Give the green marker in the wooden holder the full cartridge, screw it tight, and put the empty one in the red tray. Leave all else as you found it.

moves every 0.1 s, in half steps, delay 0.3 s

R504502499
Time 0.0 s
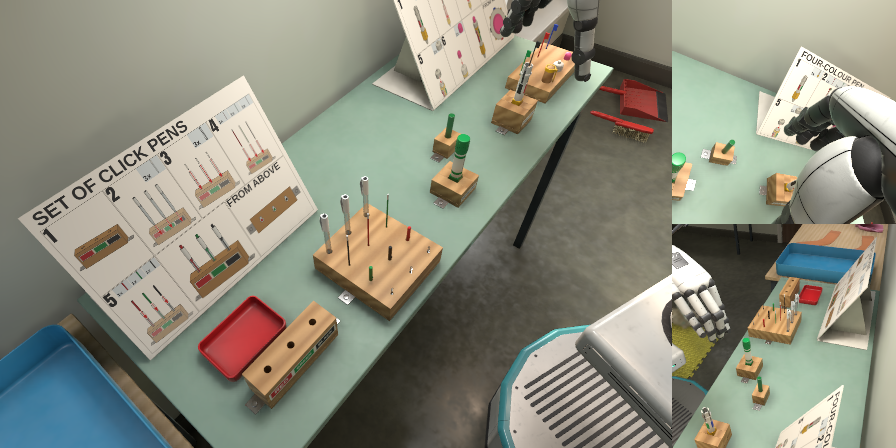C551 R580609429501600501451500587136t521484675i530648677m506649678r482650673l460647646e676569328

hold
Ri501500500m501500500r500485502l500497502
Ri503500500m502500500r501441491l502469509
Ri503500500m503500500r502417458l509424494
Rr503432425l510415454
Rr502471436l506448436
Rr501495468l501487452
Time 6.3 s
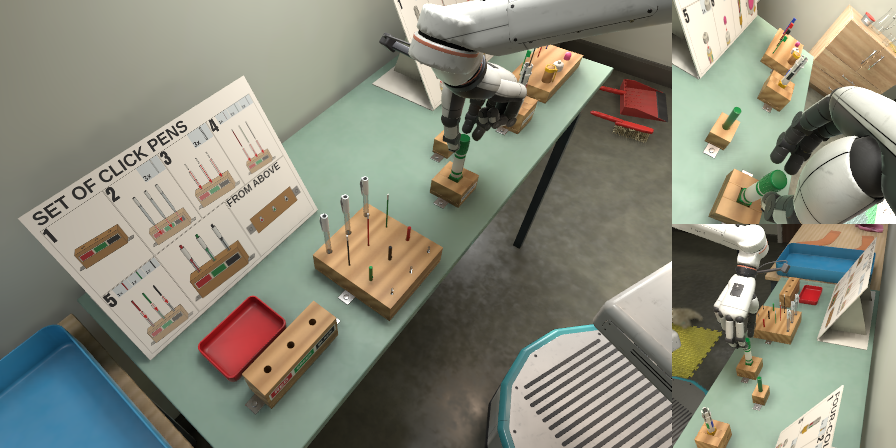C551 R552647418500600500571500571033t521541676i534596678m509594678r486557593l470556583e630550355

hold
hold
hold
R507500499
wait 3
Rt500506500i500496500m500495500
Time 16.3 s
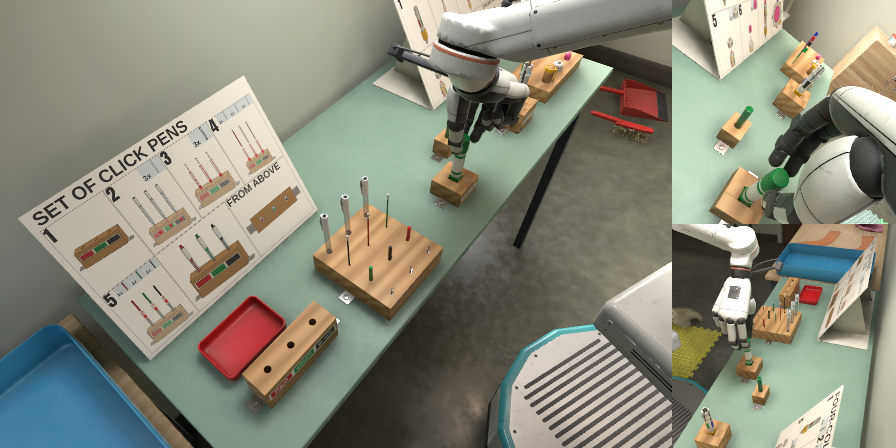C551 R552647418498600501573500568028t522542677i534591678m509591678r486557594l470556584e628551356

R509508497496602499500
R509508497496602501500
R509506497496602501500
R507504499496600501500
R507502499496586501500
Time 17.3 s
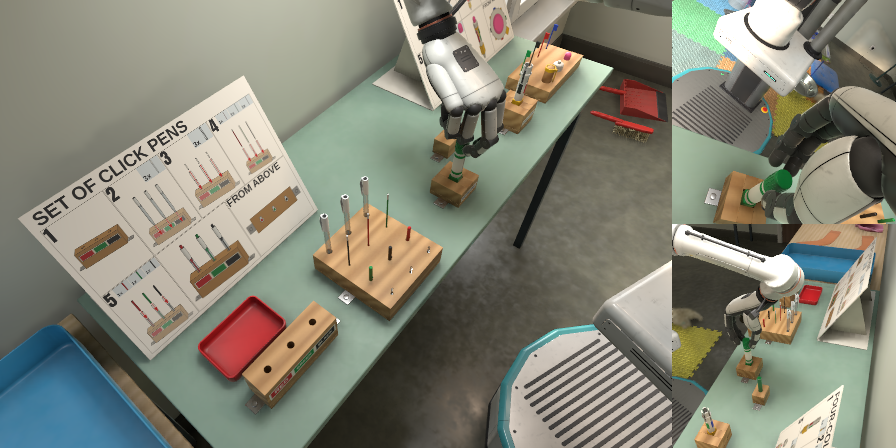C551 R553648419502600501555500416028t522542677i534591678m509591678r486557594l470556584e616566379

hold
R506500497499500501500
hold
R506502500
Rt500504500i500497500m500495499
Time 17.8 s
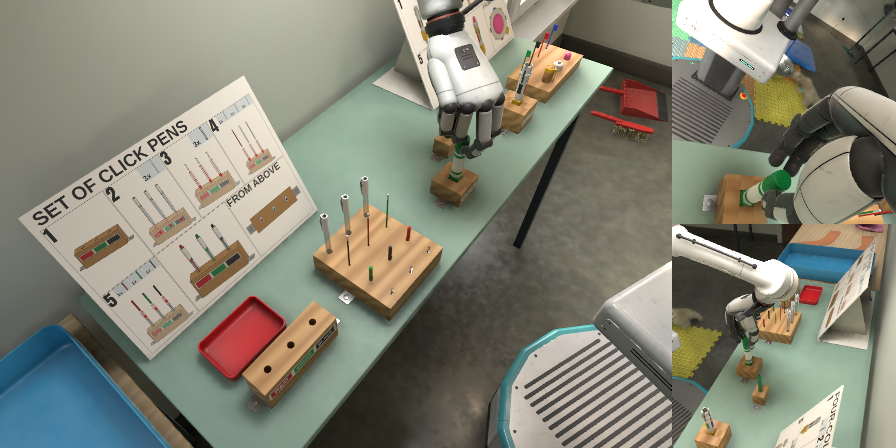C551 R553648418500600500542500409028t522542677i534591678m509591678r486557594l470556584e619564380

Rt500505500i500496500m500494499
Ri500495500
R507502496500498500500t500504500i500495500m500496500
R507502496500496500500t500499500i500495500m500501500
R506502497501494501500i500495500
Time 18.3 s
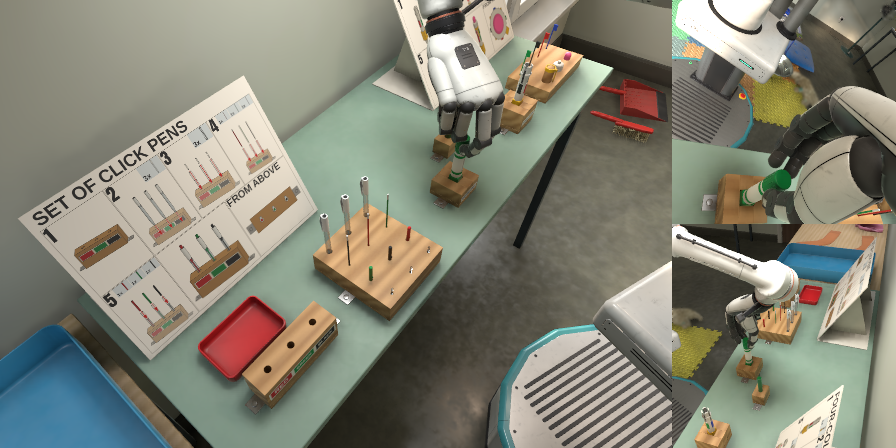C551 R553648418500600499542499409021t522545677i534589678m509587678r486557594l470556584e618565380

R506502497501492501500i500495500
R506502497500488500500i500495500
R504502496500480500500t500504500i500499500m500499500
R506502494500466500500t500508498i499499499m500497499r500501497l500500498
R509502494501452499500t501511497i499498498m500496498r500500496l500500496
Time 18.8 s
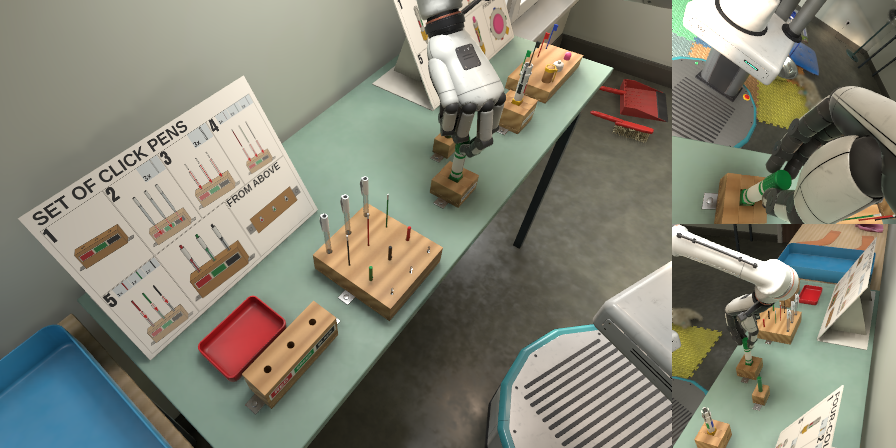C551 R553648418500600500546500411019t522544677i534581678m509587678r486557594l470556584e618565380

R506504494501436499500i499495498r500500496l501500496
R504504493501420499500t500508498m500496499r500500496l501501496
R507502493501408499500r500500496l501501497
R507500493501400499500r500500496l500501497
R504500496501398499500r499501496l500501497
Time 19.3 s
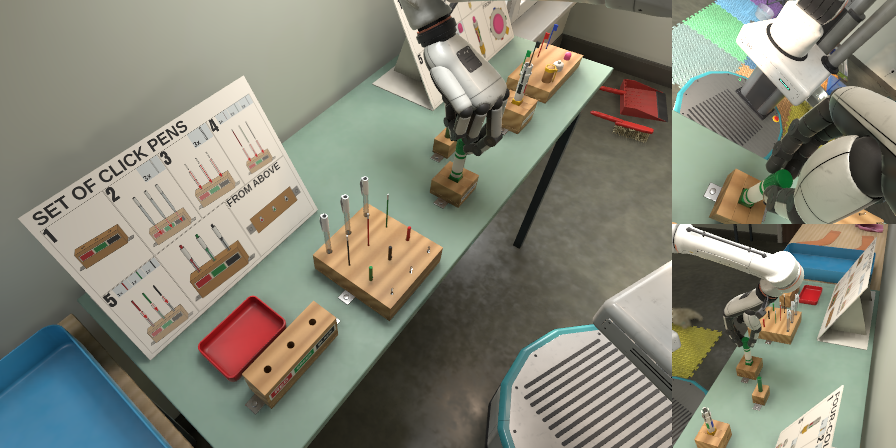C551 R553648419499600499576500435015t522548676i534581678m509586677r486557590l470556581e615565377

R504500499504398499500
R506500500504398499500r500501496l500501497
R506500497503396500500
R506500497503396500500r500501497l500501497
R506500497503398503500
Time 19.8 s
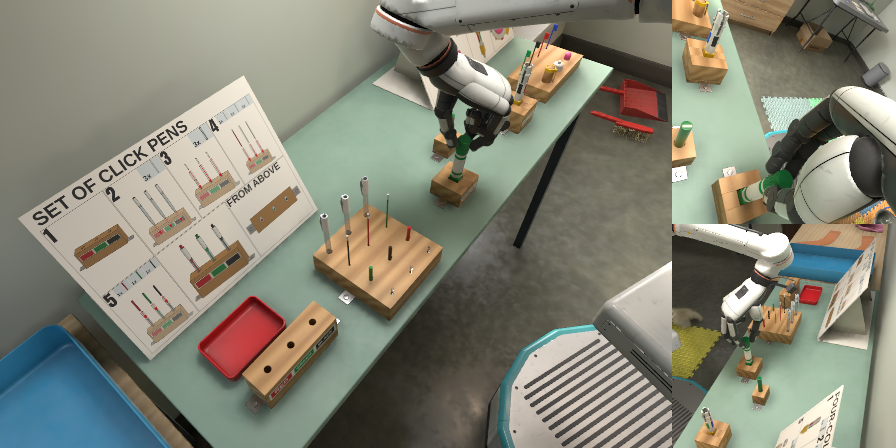C551 R552648418500600499598501521014t522547676i534580678m509585677r486558584l470558576e619557363

R504500499503400503500r499502499
R507498499503402503500
R507498499501402501500r499502499
R507498499503406503500
R507498499501420504500
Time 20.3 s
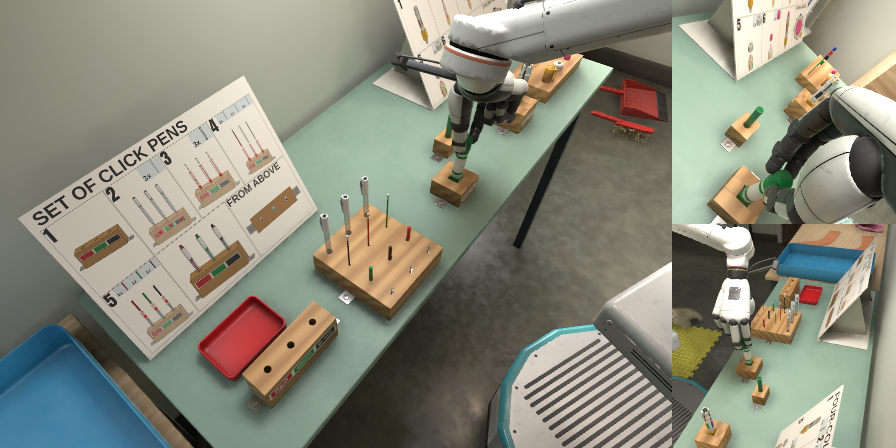C551 R552648418501600499537501593014t522547676i534580678m509585677r486559580l469559572e641546350

R507500499501438504500
R506500500500446503500
R506498500500448503500
R507498502499458504500
R507498502499464504500
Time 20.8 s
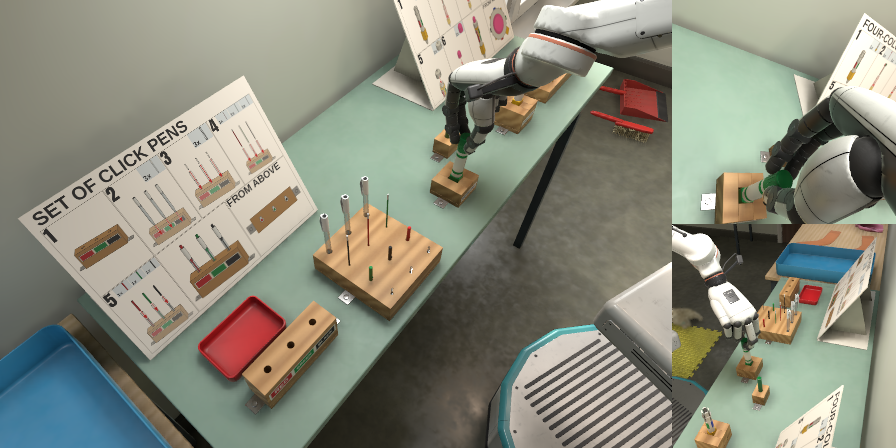C551 R553648418501600500460501591014t522547676i534580678m509585677r485561580l469559572e661543343

R507500502500466503500
R507500502500468503500
R507498502499468501500
R506498503499466501500
R506500503497464503500
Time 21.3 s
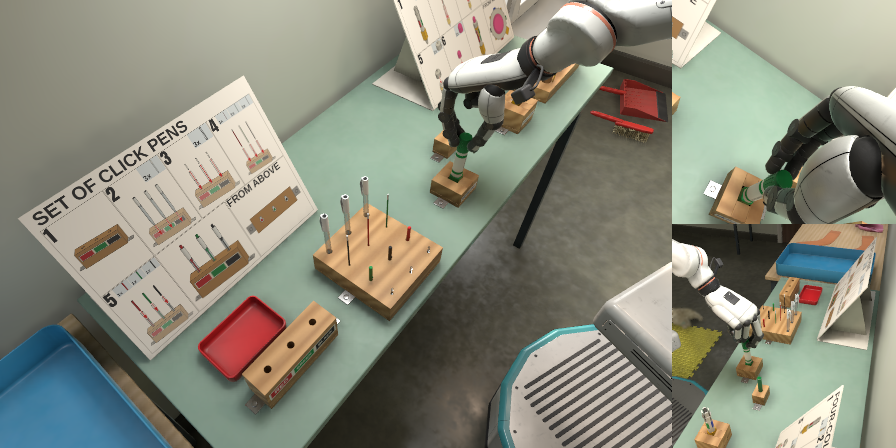C551 R553648417501600500426501568014t522547676i534580678m509585677r485561580l469559572e664542342

R506500503497464503500
R506500503499464501500
R506500500499464501500
R506500500499464501500
R504498501499458501500
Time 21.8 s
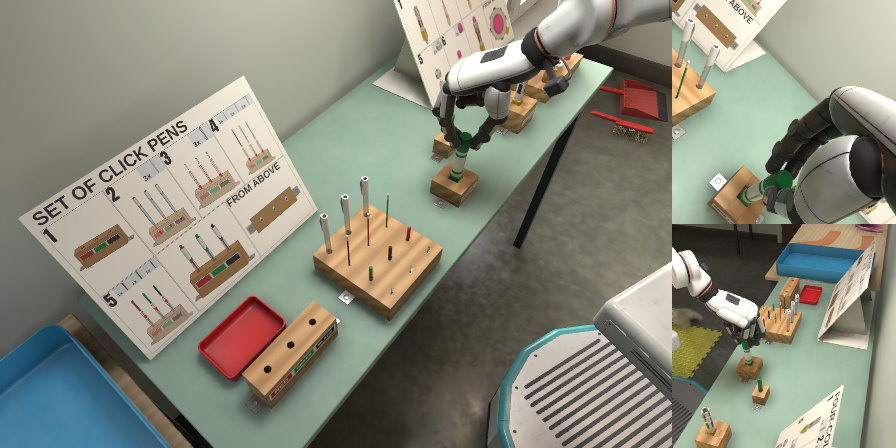C551 R553648418501600500407501537014t522547676i534580678m509585678r485561580l469559572e661543344

R506498503499448501500
R506500503499442501500
R506502503497436500500
R504502501497424500500
R504502501497412500500
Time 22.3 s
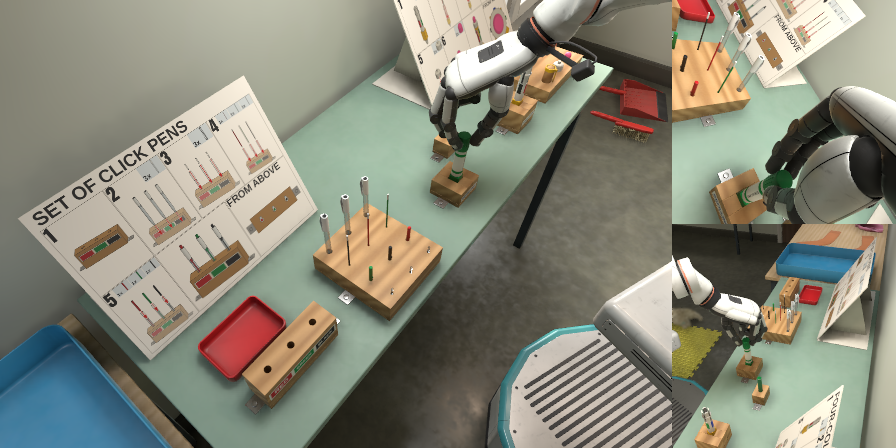C551 R553647418500600501400500495014t522547676i534580678m509585678r485561580l469559572e655543352

R504502501499404499500
R504502501497402497500
R503502500497412497500
R501502499497426497500
R501500496499446496500
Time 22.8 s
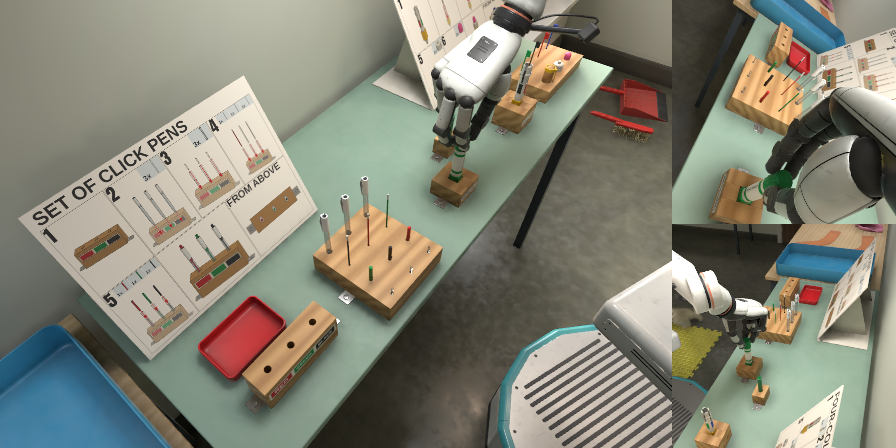C551 R553647418499600502428500431014t522547676i534580678m509585678r485561580l469559572e643549367

R503500497499466496500
R504500499499482496500
hold
Rt499507498i499497499
Rt499505499i499498499m500498499
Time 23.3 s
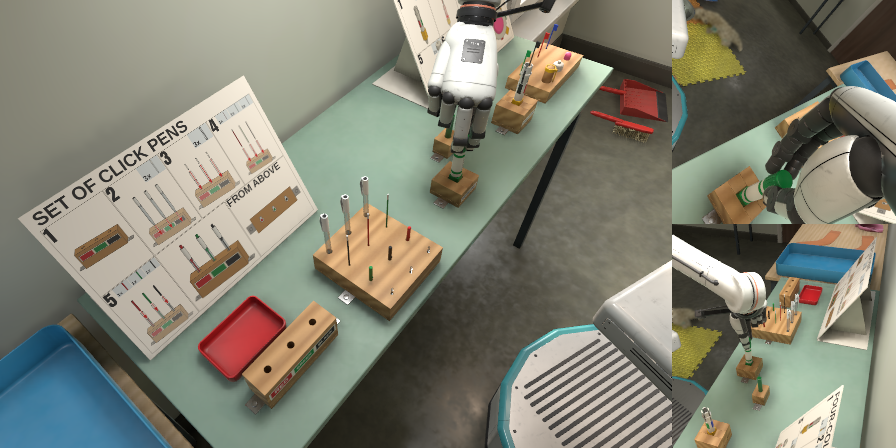C551 R553647418499600500483500402014t522547676i534580678m509585678r485561580l469559572e630557378

hold
hold
R504500499500502500500t500503499i500499499m500499499
R503500497500504500500t500500499i500499500m500499500
R503500497500510500500t500499500i500501500m500501500
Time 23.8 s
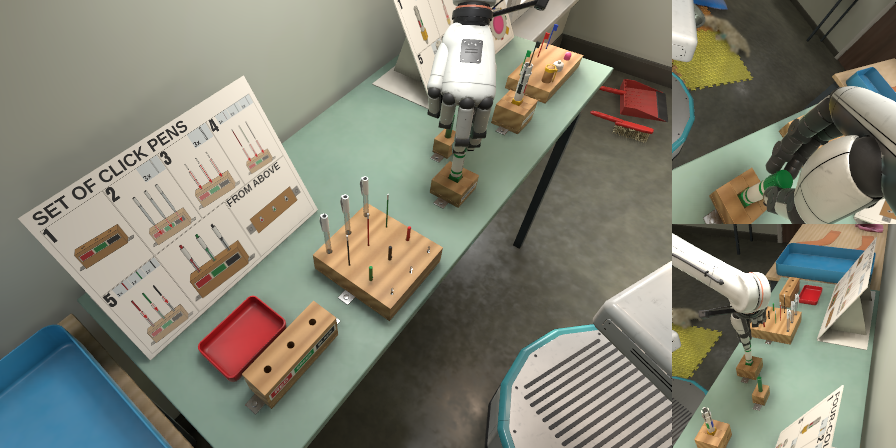C551 R553647418500600500483500401015t521547677i534581678m509586677r485561580l469559572e629558378

R504500499500516500500t500498500i500502500m500502500
R506500500500530503500t500498500i500503500m500503500
R506500500500544503500t500497500i500503500m500503500
R507498499501562501500t500497500i500507500m500503500r500500504l501498504
R506498497501578501500r500498505l500498505
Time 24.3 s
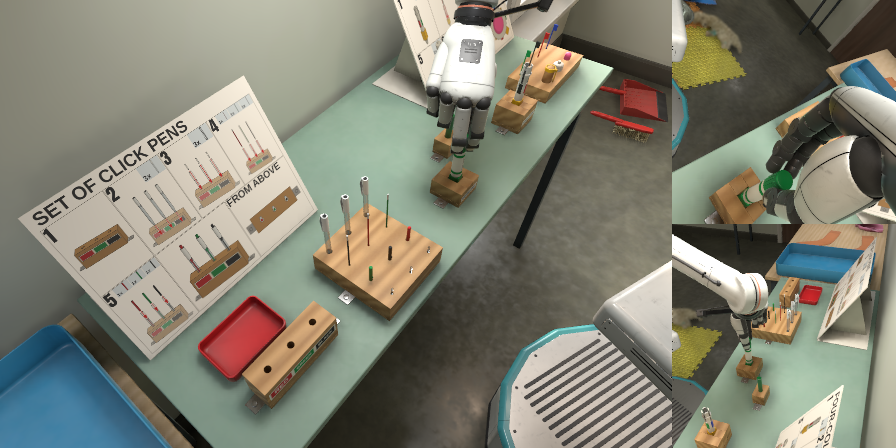C551 R553647418501600500476500403018t521545676i534582678m509587677r485561580l469559572e630557378

R506496497500590503500i500505500r500497510l501498508
R504496499500598503500l501498506
R506496500501594504500r500501505l500500504
R507498499504586504500r500500503l500500502
R506498497504574504500r500500503l501500502
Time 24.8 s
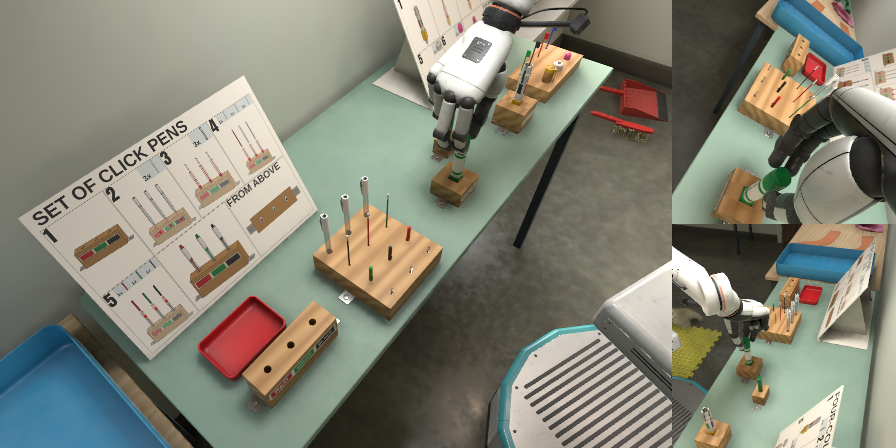C551 R553648418502600499423501436028t521542676i534590678m509591677r486558586l469557578e643549367

R504496499503558503500l501500502
R506498500503550503500r500499502l501500502
R506500500503546500500l501499501
R507500499503546500500
R504498499503542500500
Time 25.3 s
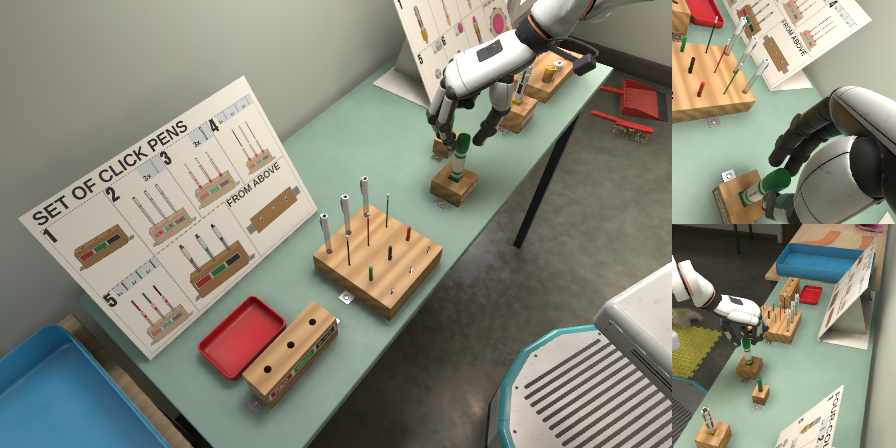C551 R553647418500600498401501510028t521542676i534591678m509591677r486558593l470556583e658543348

R504498499503536500500
R504500499503534500500
R504502499501534501500
R504500499501534501500
R504498499501534499500
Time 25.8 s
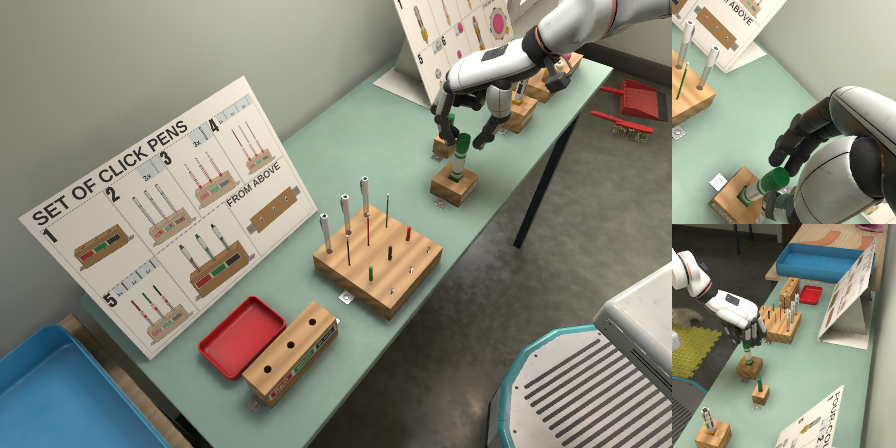C551 R553647418500600499411501545028t521542676i534591678m509591677r486557594l470555584e662542343

R504498499501534499500
R503500500501536499500
R504500501501538499500
R504500501501538499500
R504500499501540499500
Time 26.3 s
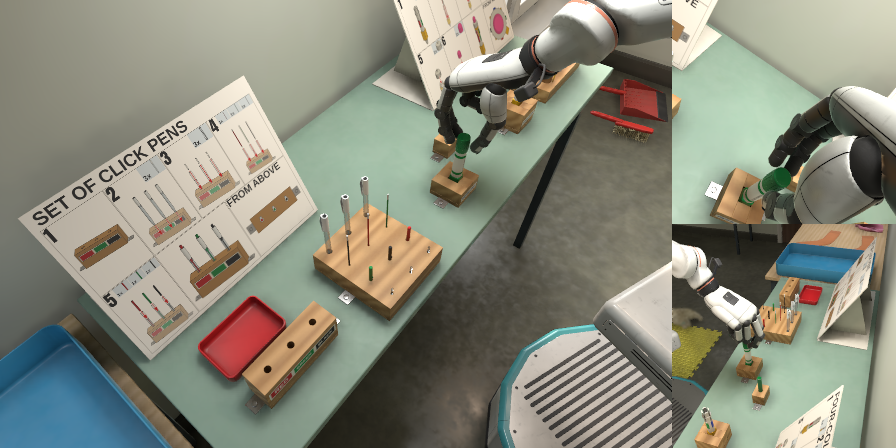C551 R553648417500600499431500572028t521542676i534591678m509591677r486557594l470555584e664542341

R504500499501552499500
R501498499501572499500
R501500499500584497500
R501502499500592497500
R501502499499598499500
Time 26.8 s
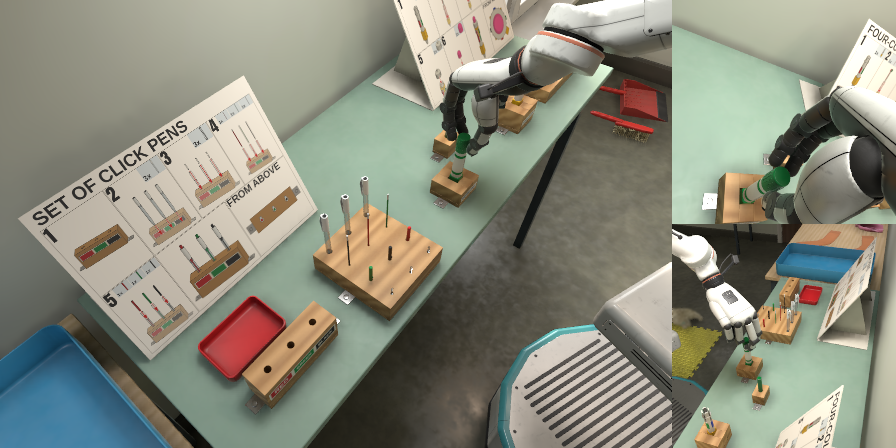C551 R553647418499600500472500596028t521542676i534591678m509591677r486557594l470555584e658543344

R501502499497600497500
R501504499496602496500
R503506500497602497500
R504504499497602497500
R504504499497604497500
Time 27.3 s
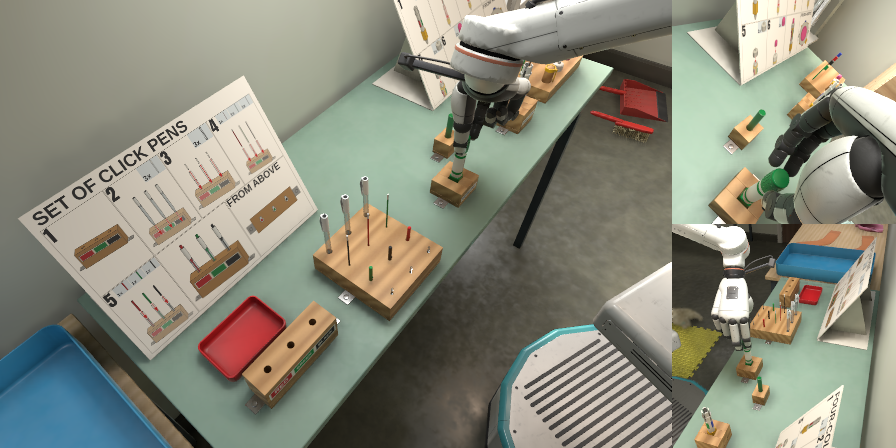C551 R552647418498600500550501586028t521542676i534591678m509591677r486557594l470555584e639546351

R507506499496604499500
R507506499496604499500
R509506497496602499500
R509506497496600501500
R509504497496600501500
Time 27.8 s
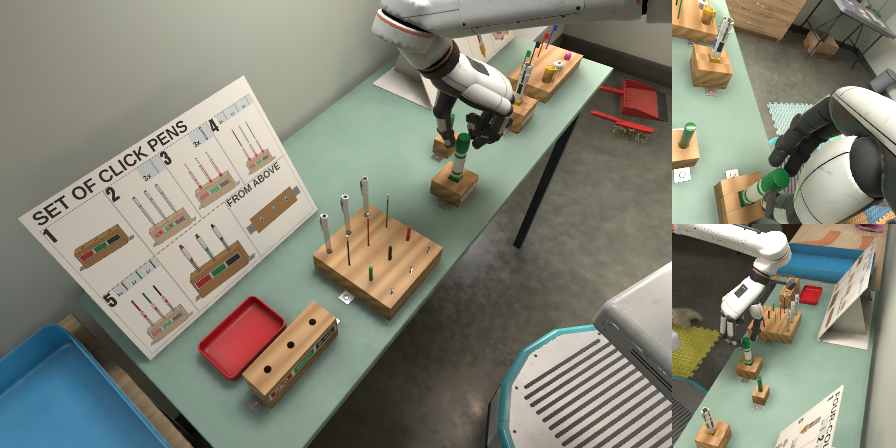C551 R552647418500600501600500506028t521542676i534591678m509591677r486557594l470555584e617559365

R509502497497586503500
R509502497497568503500
R507500496497550503500
R504500496499534504500
R504498496500516503500
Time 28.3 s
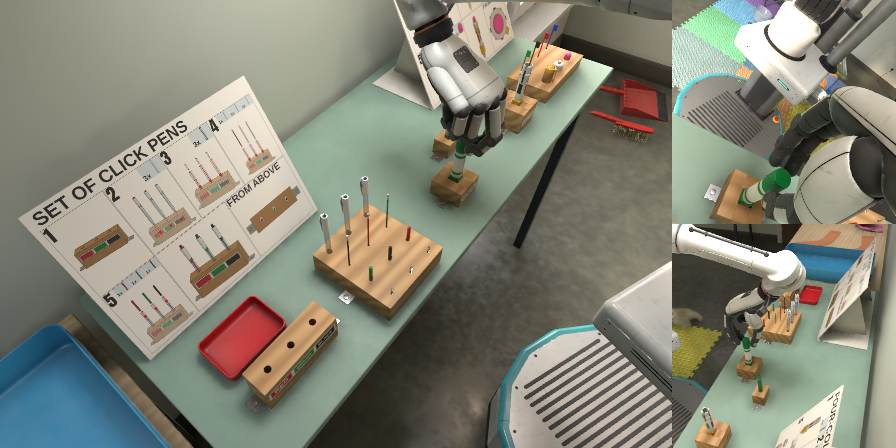C551 R552648419501600501565500424028t521542676i534591678m509591677r486557594l470555584e615566378

hold
hold
hold
Rt500503500i500497500m500497500
Rt500504500i500496500m500496500
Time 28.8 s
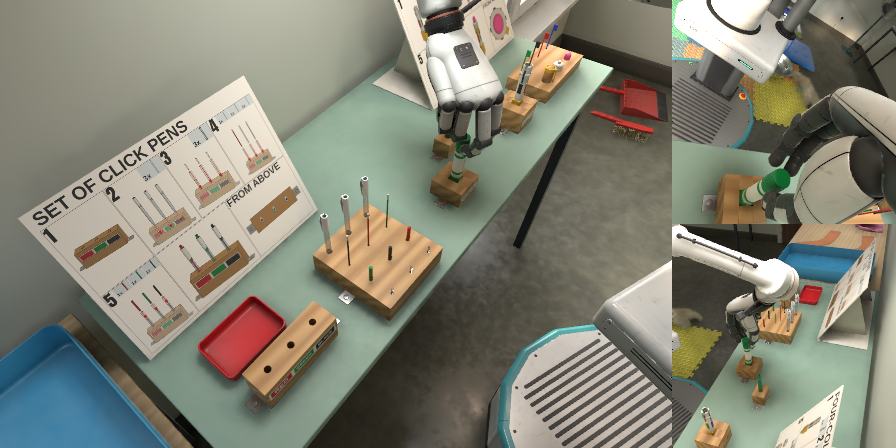C551 R552647418501600500542500409028t521542676i534591678m509591677r486557594l470555584e618565380

R507502499500498500500t500504500m500496500
R506502497500496500500t500504500i500496500m500496500
R506502494500494500500t500504500i500496500m500496500
R506502494500492500500t500504500i500496500m500496500
R507502496500488500500t500499500i500496500m500501500
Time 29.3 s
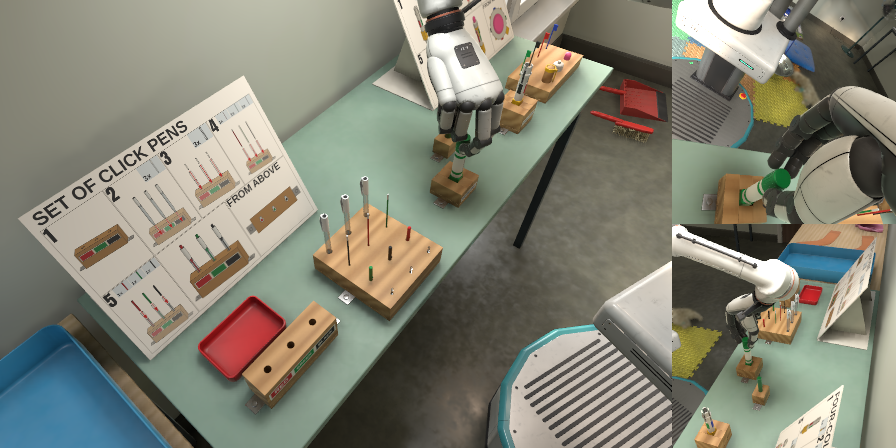C551 R553647419500600500543500410020t521546676i534587678m509587677r486557594l470555584e618565380

R506504497500482500500t500502500i499500500m500499500
R506504497500470500500t500506498i499499499m500497499r500501498l500501499
R507504496500456500500t501511497i499498499m500495498r500500496l501500496
R509504494500438500500t501511497i499496499r500500496l501501496
R507504493501422499500t500510497m499495498r500500496l501501496
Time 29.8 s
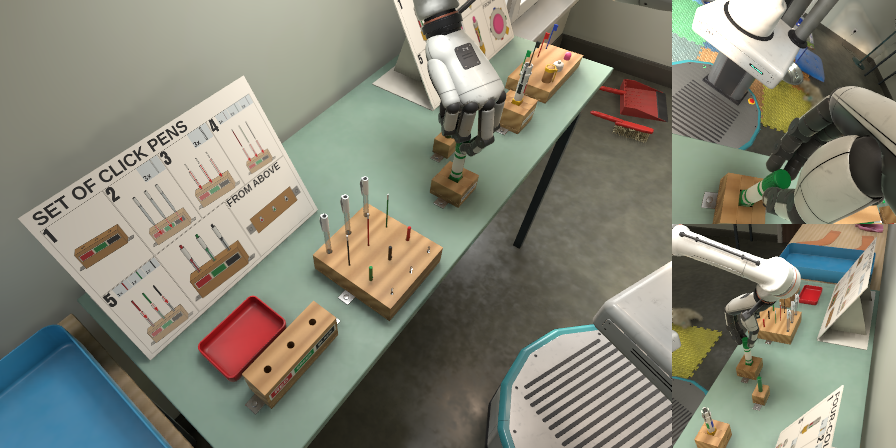C551 R553647418500600500551500414017t521546677i534583678m509586678r486557594l470555584e617565380

R507502493501410499500r500500496l501501496
R507502493501400499500r500501496
R506502494503398500500m500495498r500501496l500501497
R504500496503396500500t499509498r500501496l500501497
R507500499504396499500
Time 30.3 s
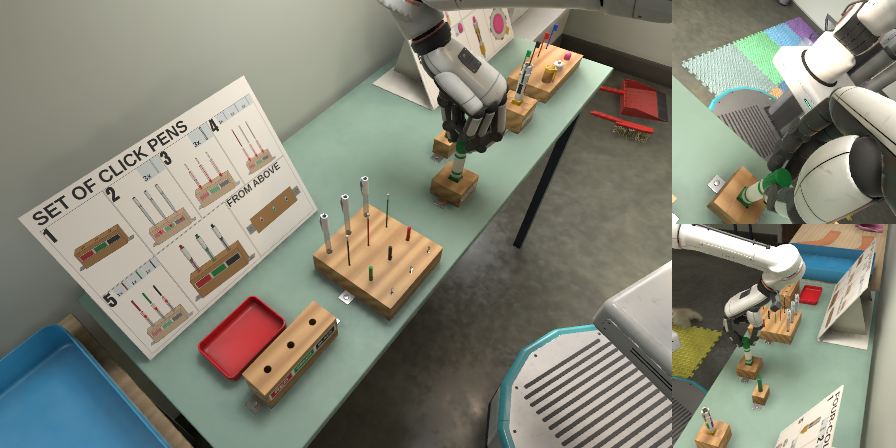C551 R552647418499600499592500460015t522548676i533584678m508585678r486557588l470557579e614564373

R507500499503396500500r500501496l500501497
R506500497503398500500
R506500497503398500500
R506500497503398503500r499502498l500501499
R506500497503400503500
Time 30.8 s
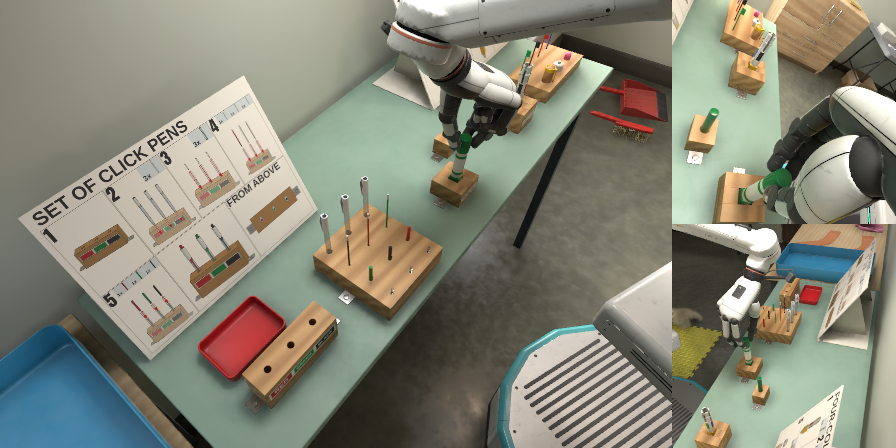C551 R552647418500600499578501562015t522548677i533584678m509585678r486558582l470558574e630550355

R507498499503404503500
R507498499503404503500
R507498499501418504500
R507500499500436503500
R506500500500446503500
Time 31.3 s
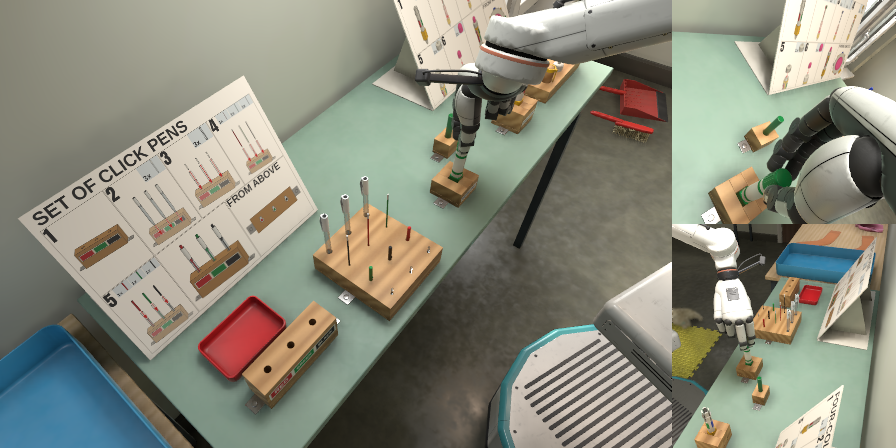C551 R553647418501600499504501600015t522548677i533584678m509585678r486560580l469560572e651543347

R507500502500448503500
R507500502500454503500
R507498502499462504500t498509497r500502499
R507498502499466504500
R507500502500466503500
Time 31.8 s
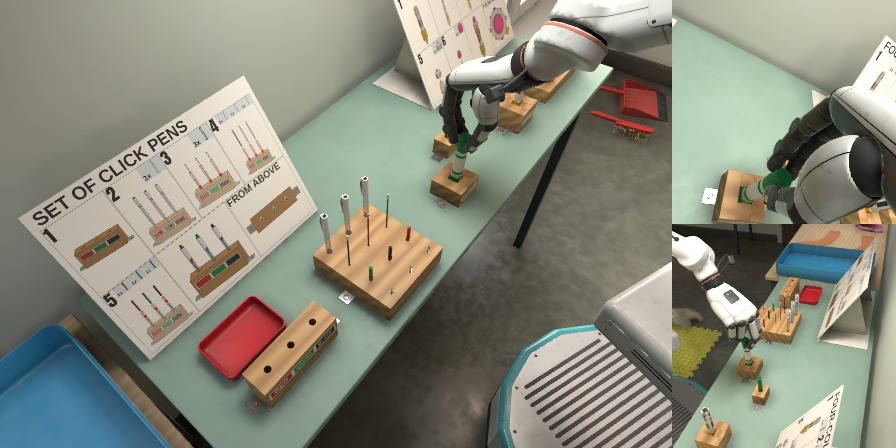C551 R553647417502600500444501583015t522548677i533584678m509585678r486560580l469560572e663542342

R507500502500466503500
R507500502499466501500
R506500503499466501500
R506500503499464501500
R507498502499464501500
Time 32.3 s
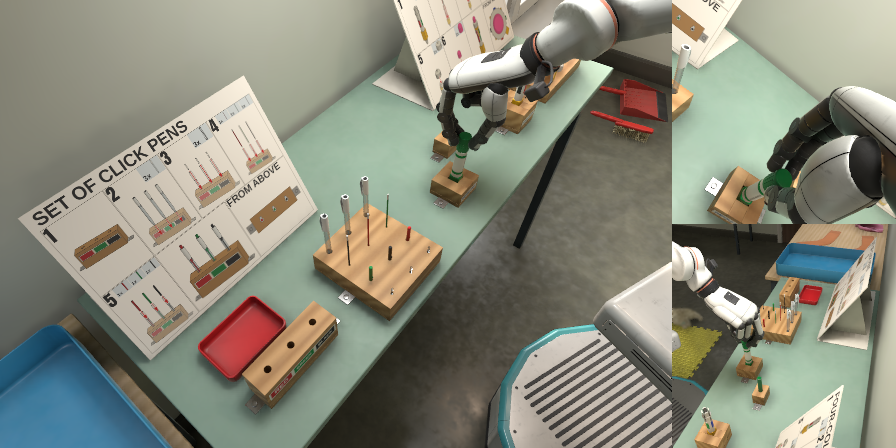C551 R553647417501600501419500558015t521548676i533584678m509585678r486561579l469560572e664542342

R507498502499464501500
R504500501497464503500
R504500501497458503500
R506500503499448501500
R506500503499442501500
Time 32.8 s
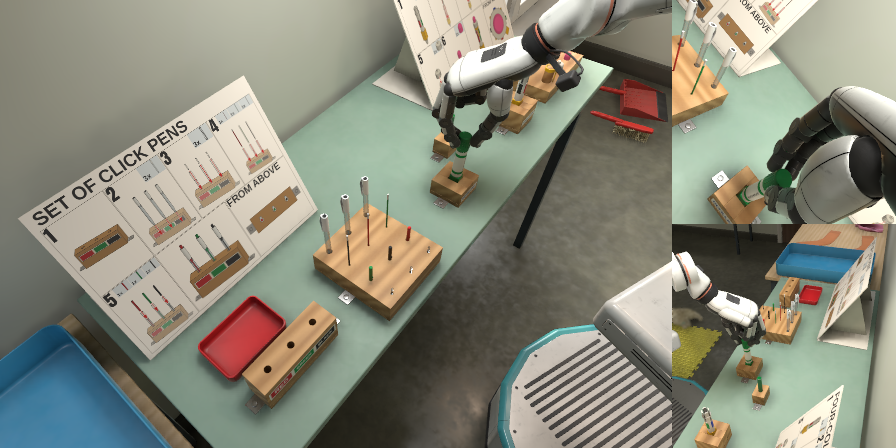C551 R553647418501600501404501527015t521548676i533584678m509585678r486561579l469560572e660543345

R504500501497438500500
R504500501499426499500
R504502501499412499500
R504502501499404499500
R504502501497402497500
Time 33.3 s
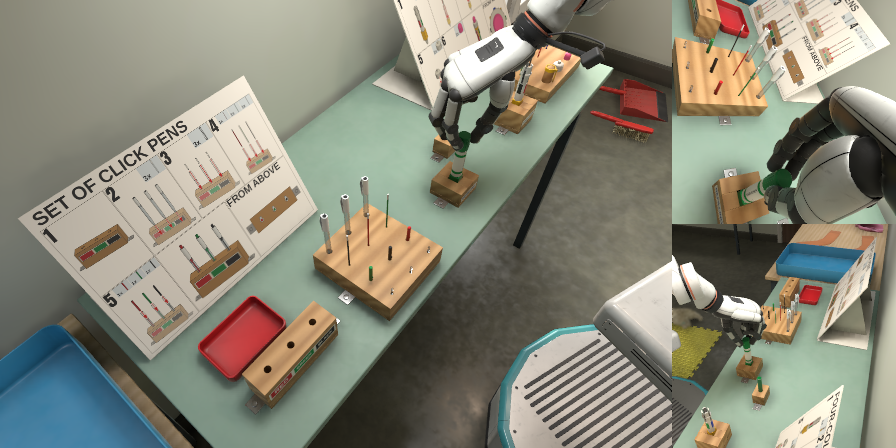C551 R553647418500600501403500478015t521548676i533584678m509585678r486561579l469560572e653544355

R503502500497412497500
R501502499497426497500
R503500497497444497500
R503500497499462496500
R503500500499480496500
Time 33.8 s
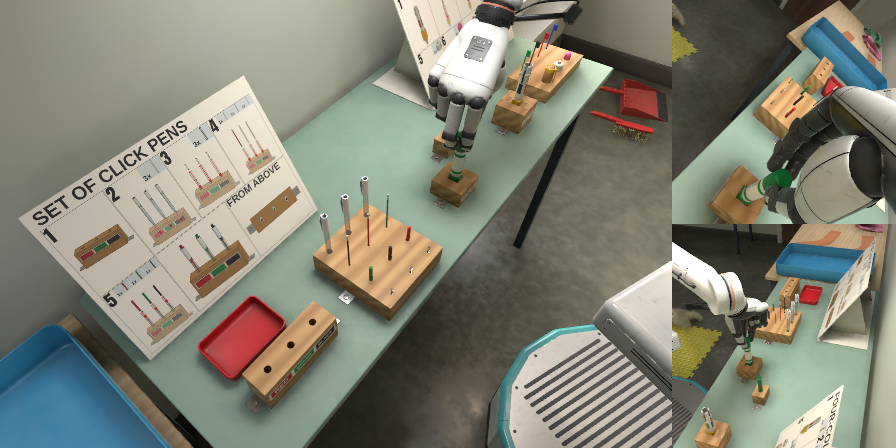C551 R553647419498600501460500408015t521548676i533584678m509585678r486561579l469560572e634554375

hold
hold
hold
R504502499500502500500t500507498i500497499m500496499
R504502499500506500500t500503499i500499499m500498499
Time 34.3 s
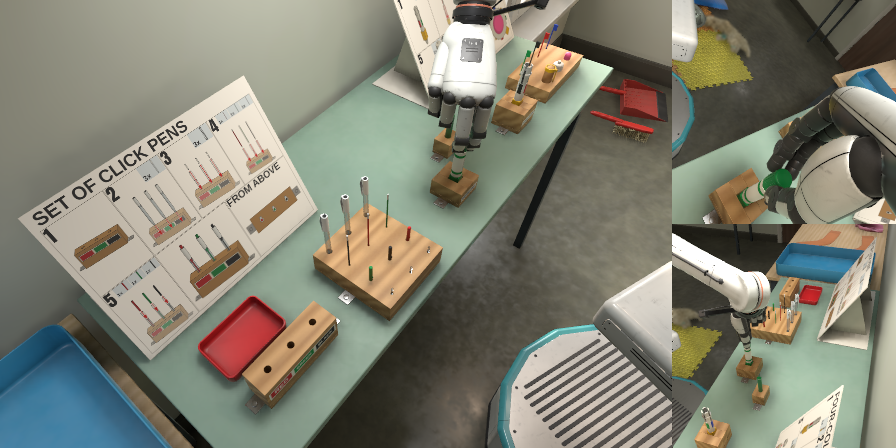C551 R553647418500600500484500401015t521548676i533584678m509585678r486561579l469560572e629558378

R504500499500510500500t500499500i500501500m500501500
R506500500501516501500t500499500i500502500
R506500500501530501500t500498500i500502500m500502500
R506498497500544500500t500498500i500503500m500502500
R506498497499562501500t500496500i500505500m500505500r500499501l500499501
